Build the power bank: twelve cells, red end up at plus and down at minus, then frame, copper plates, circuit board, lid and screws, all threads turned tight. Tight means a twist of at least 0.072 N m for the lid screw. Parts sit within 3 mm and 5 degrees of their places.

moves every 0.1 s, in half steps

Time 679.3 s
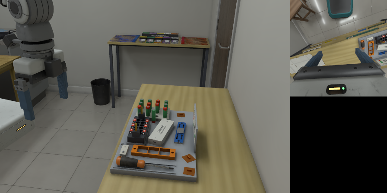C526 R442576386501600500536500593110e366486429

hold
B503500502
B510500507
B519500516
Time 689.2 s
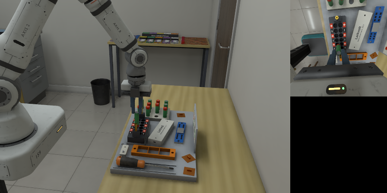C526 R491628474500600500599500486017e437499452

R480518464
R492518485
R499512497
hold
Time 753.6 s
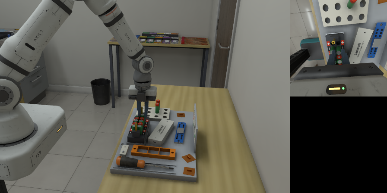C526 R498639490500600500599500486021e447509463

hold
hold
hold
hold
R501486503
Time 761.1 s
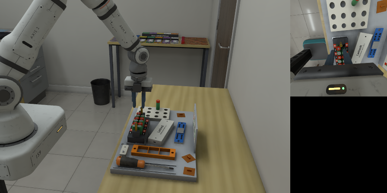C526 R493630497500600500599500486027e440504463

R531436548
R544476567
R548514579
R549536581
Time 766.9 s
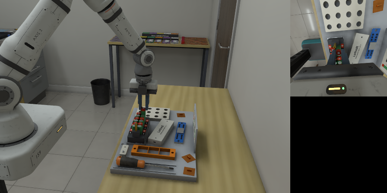C526 R499635496500600500599500486017e444508464

R500526500
R500524500
R500516500500500500511
hold
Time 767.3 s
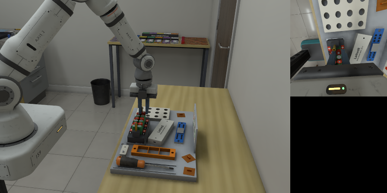C526 R499639496500600500599500486022e447510465

hold
hold
hold
hold
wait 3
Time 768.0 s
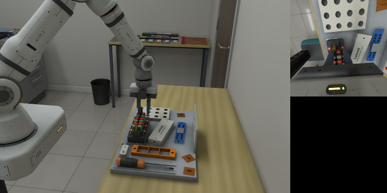C526 R499639496500600500599500486028e447510465

R501484498
R501468496500496500534
R503460484500486500500
R505462472500474500500
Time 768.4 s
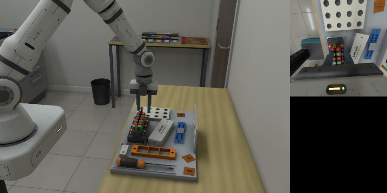C526 R499634494500600500599500490038e445507463

R508476463500466500500
R508492461500462500500
R508502461500462500500
R508504461500462500500
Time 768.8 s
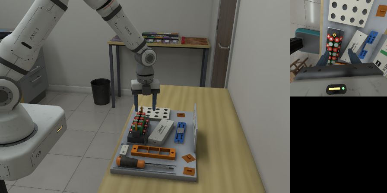C526 R501631486500600500599500516062e444505458

R507502458500462500500
R507502458500462500500
R509502459500462500500
R508502461499462502500
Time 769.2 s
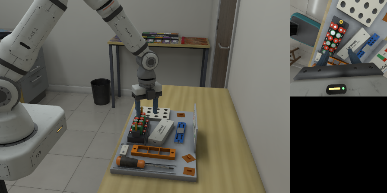C526 R502632478500600500590500543062e445504454

R508502461499462502500
R507502460500462500500
R507502458500462500500
R509502459500462500500
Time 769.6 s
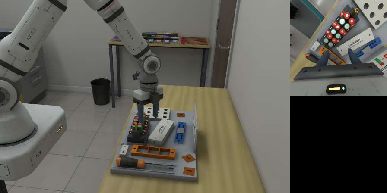C526 R504632469500600500575500566062e446504450

R508504461500462500500
R508504461498464499500
R507502458498464499500
R509502459500462500500
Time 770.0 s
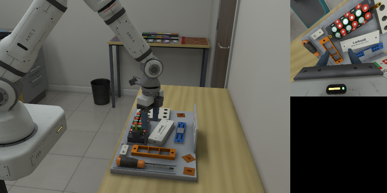C526 R506633461500600500554500584062e447504446

R509504459500462500500
R508508461500462500500
R506528462500462500500
R507552465500466500500
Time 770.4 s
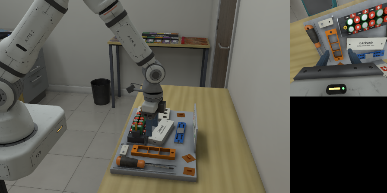C526 R507636452500600500529500596062e450505442

R504570474500476500500
R502570486500486500500
R500554494
R501534498
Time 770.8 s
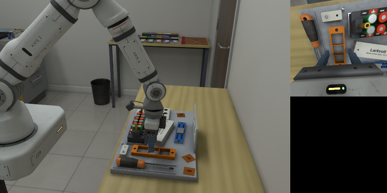C526 R508649448500600500517500599062e458513441

R500516500
hold
hold
hold
hold
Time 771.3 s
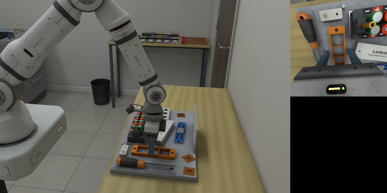C526 R508652448500600500517500598062e460514441

R503504499
R505508497
R504516499
R502518501
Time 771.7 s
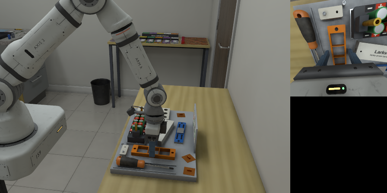C526 R509654448500600500517500598062e461516441

R500516500
R500510500
R500506500
hold
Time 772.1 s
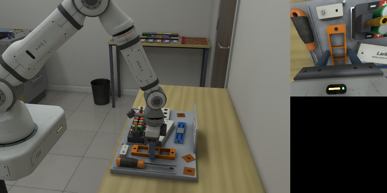C526 R509656448500600500517500598062e463517441

hold
R500498500500502500483
hold
R500498500500500500500
hold
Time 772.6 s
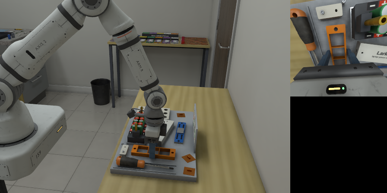C526 R509656448500600500518500598050e463517441

hold
hold
R500498500
R500484500
R500462500
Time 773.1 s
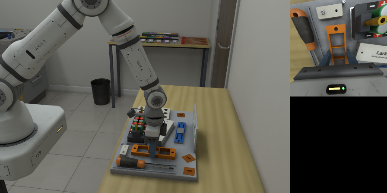C526 R509655448500600500518500598049e462517441

R497430501500502500500
R496406505500506500500
R494392511500514500500
R493392517500522500500
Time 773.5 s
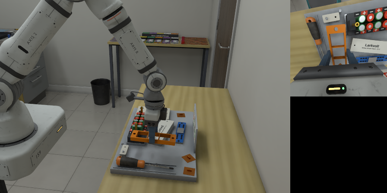C526 R508637449500600500523500597049e451506440

R490410524500530500500
R488436530500536500500
R488464532499540502500
R488482530499540502500
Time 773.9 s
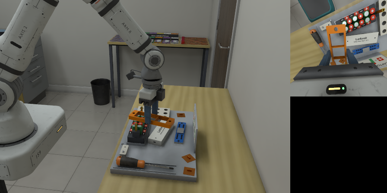C526 R506622455500600500546500589049e441499442

R486496529500540500500
R486504531501538498500
R486508531500538500500
R486510531500540500500
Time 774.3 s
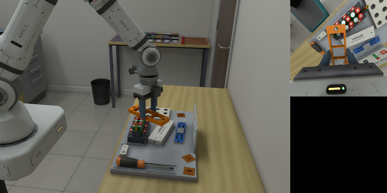C526 R503622461500600500569500572049e440499445

R486510531500540500500
R486508531500538500500
R486508529500538500500
R488508530500540500500
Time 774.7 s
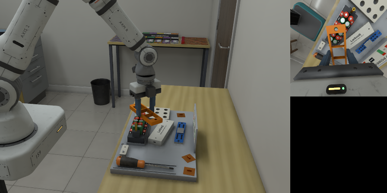C526 R500625468500600500587500549049e439499448

R486508531501540498500
R486508531501538498500
R486510531502538501500
R486510531502540501500
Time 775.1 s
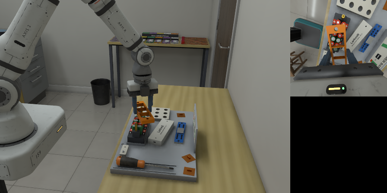C526 R497626475500600500597500523049e439500451

R486510529500540500500
R486508529500538500500
R487508527500534500500
R490510524500530500500
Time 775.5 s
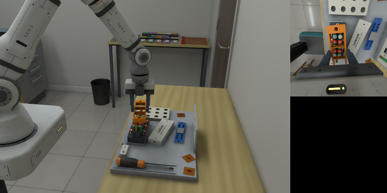C526 R495628481500600500600500495049e439501455

R493516515500520500500
R496520507
R497514501500502500500
hold
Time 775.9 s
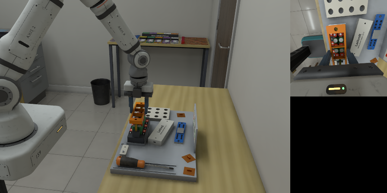C526 R494632483500600500599500486049e441502457

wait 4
R500500500
hold
hold
R500502500
R500506500
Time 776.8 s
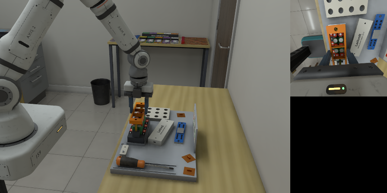C526 R494632483500600500599500486049e441502457

R500508500500502500500
R500510500
R500512500
R500512500
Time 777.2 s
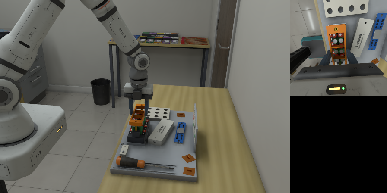C526 R494634483500600500599500485049e442503457

R500510500
R500510500
R500510500
R500510500
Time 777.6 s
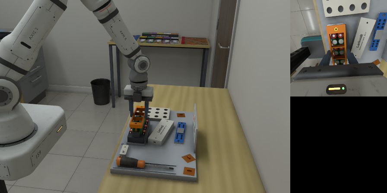C526 R494637483500600500599500485049e443505458

R500510500
R500512500
R500512500
R500510500
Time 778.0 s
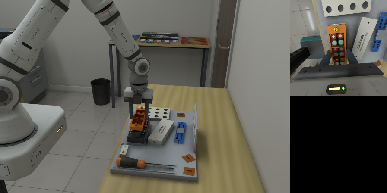C526 R494639483500600500599500485049e445506459

R498510499
R498512499
R500512500
R500510500
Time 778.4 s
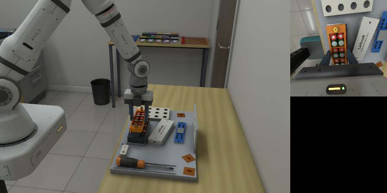C526 R494641483500600501599500485049e446507459

R500510500
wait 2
R500506500
R500502500498500499512
R500500500
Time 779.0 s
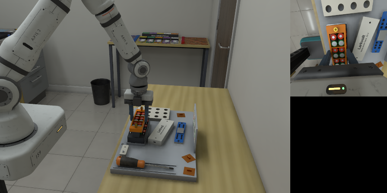C526 R494641483500600501599500485049e446507459

hold
hold
R500496500
R501484498
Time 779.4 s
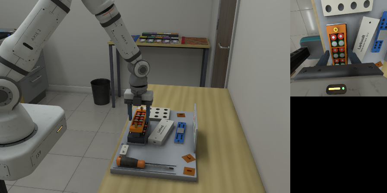C526 R494640483500600500599500485061e446507459

R504466495500496500500
R514448482500488500500
R525444468500478500460
R533466456500468500460
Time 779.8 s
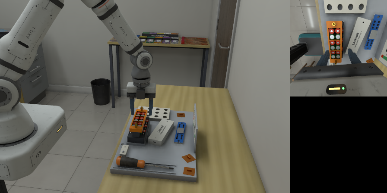C526 R498630478500600500600500496061e442502455

R537496449499464502460
R542514446499462502460
R543518445500462500467
R541516446500462500500
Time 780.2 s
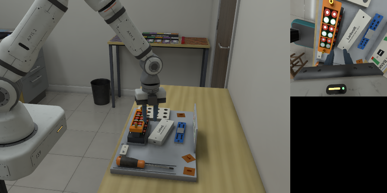C526 R506633467500600500597500524025e447505449

R541516446500462500500
R542516446500462500500
R542516446500460500500
R541516446500460500500
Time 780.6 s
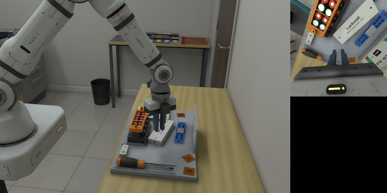C526 R515636455499600500586500551015e453509444

R541518446500462500500
R542516446501462498500
R542516446499462497500
R541516446498462499500
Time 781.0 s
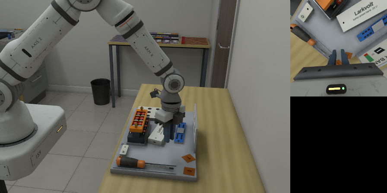C526 R524640444500600500569500572015e459513438

R541516446500462500500
R542516446500462500500
R542516446500462500500
R540516448500462500500
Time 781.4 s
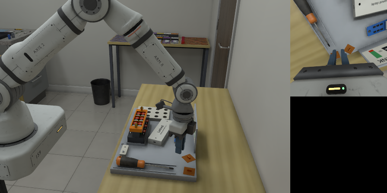C526 R532643432499600500546500589015e465520432

R540518448500462500500
R533530456500468500500
R526540466498476499500
R514540482499486497500
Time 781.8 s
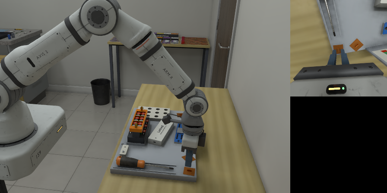C526 R539650424499600500527500596015e471527427

R506528494
R500514500
R500504500500500500500
hold
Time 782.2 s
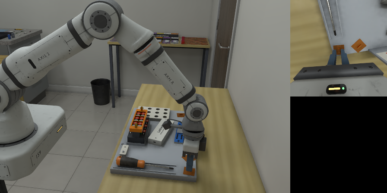C526 R539653423500600500525500597015e473530427

R498500499
hold
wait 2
R501506503
R501514503
